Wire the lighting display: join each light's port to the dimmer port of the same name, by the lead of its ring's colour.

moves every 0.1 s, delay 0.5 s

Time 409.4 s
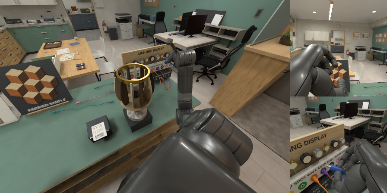C546 R533576408456572553559479578001t517535606i518556609m507546562r490544556l478542550e551615325 L370539243530548582555562444015t518474607i517432608m507456574r490459566l479461560e399588146 E456545

R487543504485509508500e483504496
R490545504484509508500e485503496
R494545504485509509500e487504496
R497547504485509510500
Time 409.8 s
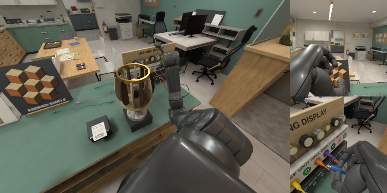C546 R523591409457579543570500571001t518534606i518556609m507546562r490544555l478542550e541616325 L370539243530548582555562444015t518474607i517432608m507456574r490459566l479461560e399588146 E456545

R499548504487508510500
R499549506488507509500
R496548512493504505500t502515492i503485490
R492545519497502502500t502516491i504484489
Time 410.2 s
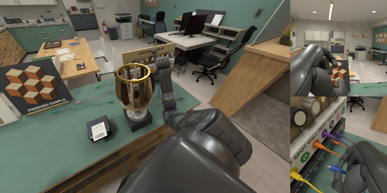C546 R518609410453582532578522559001t517535606i518556609m507546562r489544555l478542550e535618324 L370539243530548582555562444015t518474607i517432608m507456574r490459566l479461560e399588146 E456545

R490533522t502519489i504482487
R490518521t503521487i505480485
R493505514t503523485i505478483
Rt504525483i506476481
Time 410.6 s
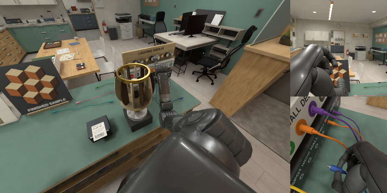C546 R517627412445580523579541545001t517535606i518556609m507546562r489544555l478542550e531619322 L370539243530548582555562444015t518474607i517432608m507456574r490459566l479461560e399588146 E456545

Rt503522486i505479484
Rt502518490i504483488m500500499r500501499l500501499
Rt501514493i503486492
hold
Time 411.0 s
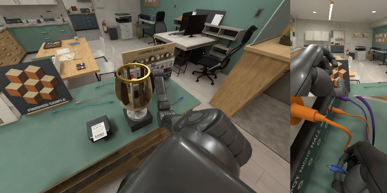C546 R513639420444580522579543544001t518535606i518556609m507546562r489544555l478542550e529617324 L370539243530548582555562444015t518474607i517432608m507456574r490459566l479461560e399588145 E456545

Rm500500501r500499500l500500501
R501500500
hold
hold
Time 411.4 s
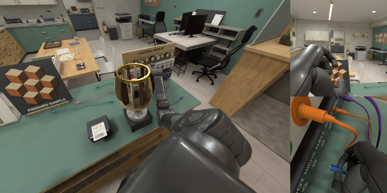C546 R512639420445580523579542544001t518535607i518555609m507546562r489544555l478542550e529617324 L370539243530548582555562444015t518474607i517432608m507456574r490459566l479461560e399588146 E456545

R501499500
hold
hold
R499499503499500499500
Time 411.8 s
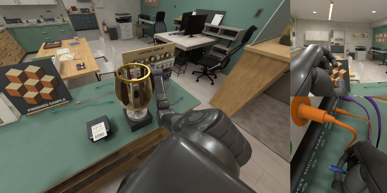C546 R513639420445580523579542544001t517534607i518555609m507546562r490543555l477543550e529617324 L370539243530548582555562444015t518474607i517432608m507456574r490459566l479461560e399588145 E456545

R497499507
R495499510499500499500
R495499510499500500500
R495499509
R496498507
R497499506
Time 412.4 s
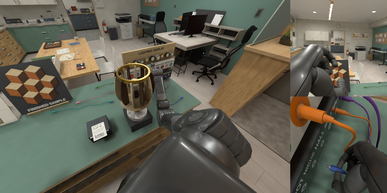C546 R512639421445581522579542544001t517534607i518555609m507546562r490543555l477543551e528616325 L370539243530548582555562444015t518474607i517432608m507456574r490459566l479461560e399588146 E456545

R497499505
R497498505
R498498504
R499498504500501500500
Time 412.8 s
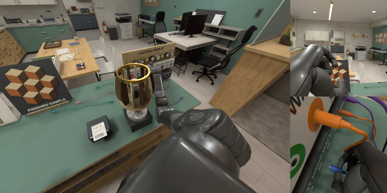C546 R510639424445581521579542544001t517534607i518555609m507546562r490543555l477543551e527613328 L370539243530548582555562444015t518474607i517432608m507456574r490459566l479461560e399588145 E456545

R498498504t503517491i504484489r500500501l501499500
Rt504519489i504482487
Rt505521487i505480485
Rt505524484i505478482
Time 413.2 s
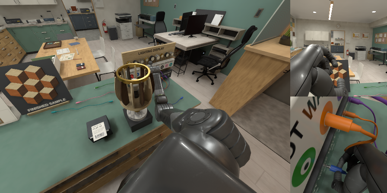C546 R509639426445581521579542544001t517534607i518555609m507546562r490543555l477543551e526611330 L370539243530548582555562444015t518474607i517432608m507456574r490459566l479461560e399588145 E456545

Rt505526482i506476480
Ri506475479
Rt506527481
hold
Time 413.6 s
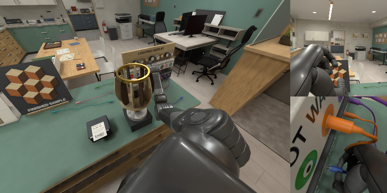C546 R509638427446581521580542543001t516535607i518556609m507546562r490543556l478542551e525611330 L370539243530548582555562444015t518474607i517432608m507456574r490459566l479461560e399588146 E456545

hold
hold
R496497504500501500500
R494497506500502500500
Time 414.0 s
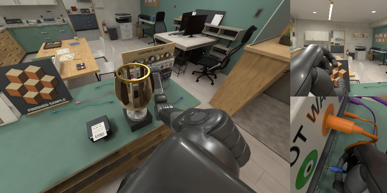C546 R509639427446581521580542543001t515535606i518556609m507546562r490543556l478542551e525611330 L370539243530548582555562444015t518474607i517432608m507456574r490459566l479461560e399588146 E456545

R493497507500502500500
R492497508501502500500
R492497509
hold
R494498507
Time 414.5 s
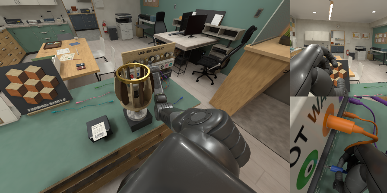C546 R509638427446581522581542541000t515535606i518556609m507546562r490543556l478542551e525611331 L370539243530548582555562444015t518474607i517432608m507456574r490459566l479461560e399588146 E456545

hold
hold
hold
hold
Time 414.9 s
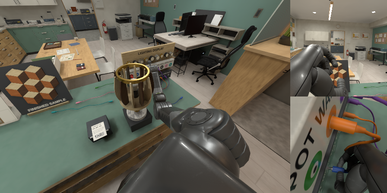C546 R507638429447581523581542540000t512536606i519556609m507546562r490543556l478542551e524609332 L370539243530548582555562444015t518474607i517432608m507456574r490459566l479461560e399588146 E456545

hold
R494497505500501500500
R493497506
R492497506
R492497506501500501500
hold
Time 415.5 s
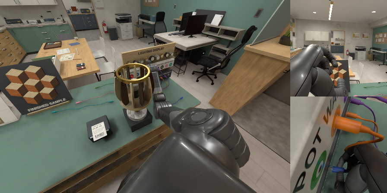C546 R507638429447581523582542540000t512536606i519556609m507546562r490543556l478542551e524609332 L370539243530548582555562444015t518474607i517432608m507456574r490459566l479461560e399588146 E456545

hold
hold
hold
R492496506501500500500
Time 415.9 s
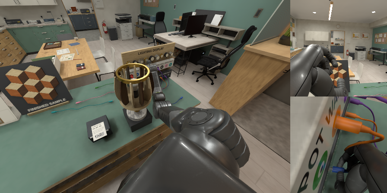C546 R507638429447582523582542539000t512536606i519556609m507546562r490543556l478542551e523609332 L370539243530548582555562444015t518474607i517432608m507456574r490459566l479461560e399588146 E456545

R491496507
R491496506
hold
hold
R497498502501498501500
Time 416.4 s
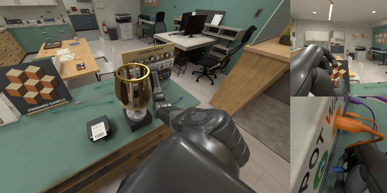C546 R506638429447582524582542538000t512536606i518556609m507546562r490543556l478542551e522609332 L370539243530548582555562444015t518474607i517432608m507456574r490459566l479461560e398588146 E456545

R500498499501496501500
R501498499
R500498499
hold
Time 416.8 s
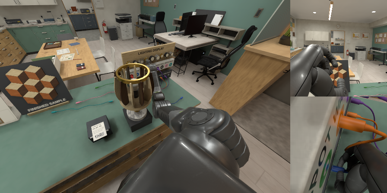C546 R506638429448582524583542538000t513537606i518557609m507546562r490543556l478542551e522608332 L370539243530548582555562444015t518474607i517432608m507456574r490459566l479461560e399588146 E456545

hold
hold
L504506491498500499500
Rt505519488i504481485m500499503r500499502l501499501 L508513481496501499500
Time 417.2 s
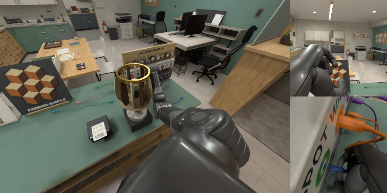C546 R507638428446581523581542540000t514536606i519557609m507546562r490543556l478542551e524609331 L370539243530548582555562444015t518474607i517432608m507456574r490459566l479461560e399588145 E456545

Rt504504497i501497495m500499506r500498506l501498505 L512521471494502498500
R500496499t503491500i499510498m500498509r500498505l501498508 L516526464493503498500
R502488497502497498500t502490500i498512498m500500507r500498507 L517529461492503497500
R505480492504493496500t501488501i498512499m500500506r500499505 L518530459491503497500
R511473483507488494500t500495500i499506500l500500502e518514488 L518530460490504498500
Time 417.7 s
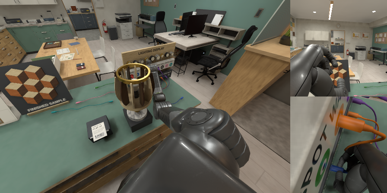C546 R507638428446581523581542541000t515536606i519557609m507546562r490543556l478542551e524609331 L371540241530549581555560443015t518474607i517432608m507456574r490459566l479461560e401590145 E456545

R516471474509485494500t500499500i500501500r500500502 L518530460490504498500
R522474465511484494500 L518530460490504498500
R524481461511484494500i500498501 L517529461491504498500e525510492
R523481462511483494500 L514523469492503499500
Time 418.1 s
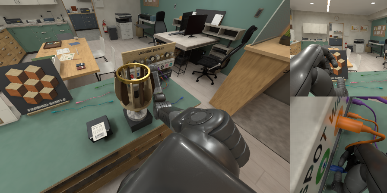C546 R507635428447582523581540543012t517528606i517566607m507544571r490540563l479539558e525610330 L377551227534556576555553436015t518474607i517432608m507456574r490459566l479461560e411601144 E456545

R519475467511483495500 L510516478494503500500
R514465476511483497500 L505508489
R509459485511483497500
R505454493511483498500
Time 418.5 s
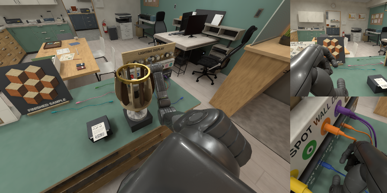C546 R514625417449583523573527563016t517526606i517569607m507544574r490540566l478539560e535620321 L384564211539563567554543428015t518474607i517432608m507456574r490459566l479461560e421607142 E456545

R502453497511483498500e519488513
R501453498511483499500
R500453498512483500500
R500453494512483501500
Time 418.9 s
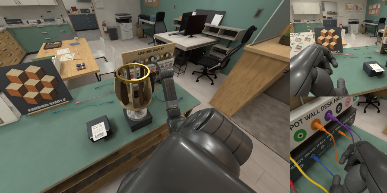C546 R520614405449582525558512581015t517526606i517568608m507544574r490540566l478539560e545623315 L387570203541567561552538424015t518474607i517432608m507456574r490459566l479461560e424608141 E456545

R500455490511483502500
R500457485511483502500
R500459481511483503500
R500463477511483503500
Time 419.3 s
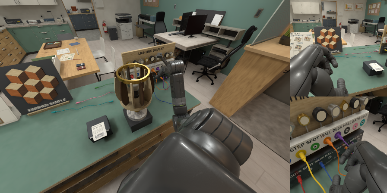C546 R521596403445580525538497592015t517526606i517568608m507544574r490540566l478539560e552618320 L387570203541567561552538423015t518474607i517432608m507456574r490459566l479461560e424608141 E456545

R501465475511482504500
R500468472510482504500 L499500501
R500468470510482505500
R500470470509483505500e511493503
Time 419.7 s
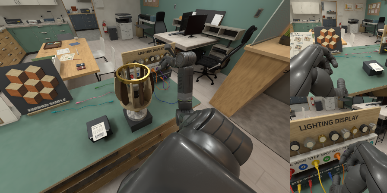C546 R521578398438575524516482597015t517526606i517568608m507544574r490540566l478539560e555614324 L387570203541567561552538423015t518474607i517432608m507456574r490459566l479461560e424608141 E456545

R500470470509483505500e514492503
R500470470509482506500e514491504
R500470470509482507500e514491503
R500470470508482507500e511490505
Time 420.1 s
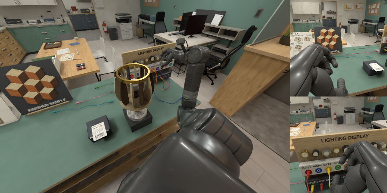C546 R521564387429568519494468595015t517526606i517568608m507544574r490540566l478539560e556612327 L387570203541568561552538423015t518474607i517432608m507456574r490459566l479461560e424608141 E456545

R500470470507482507500
R500470470507482507500
R499472472507482507500
R499477477505485506500
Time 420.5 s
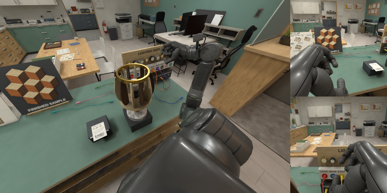C546 R521552374421561509476455586015t517526606i517568608m507544574r490540566l478539560e561608328 L387570203541567561552538423015t518474607i517432608m507456574r490459566l479461560e424608141 E456545

R499483484503490505500
R499491492501495503500
hold
R499499501500499500500
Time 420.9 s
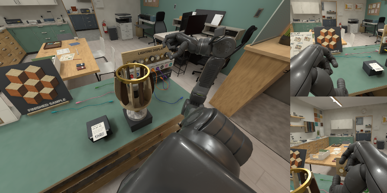C546 R521540362415553496461444573015t517526606i517568608m507544574r490540566l478539560e562604332 L387570203541568561552538423015t518474607i517432608m507456574r490459566l479461560e424607141 E456545

R499500501
hold
hold
hold
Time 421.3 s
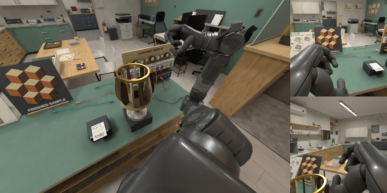C546 R521534355413549487456438565015t517526606i517568608m507544574r490540566l478539560e561602334 L387570203541568561552538423015t518474607i517432608m507456574r490459566l479461560e424607141 E456545

R498500502 L498500502
hold
hold
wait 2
B500498499
